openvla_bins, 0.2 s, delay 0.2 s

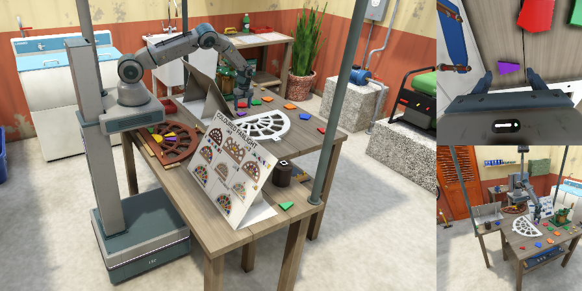R 143 -224 1919, -2 85 53, 90 -22 38, 76. Base. Camera 870, 3 -85 -53

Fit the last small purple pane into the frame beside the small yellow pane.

128 136 133 128 128 128 177 128 128 128
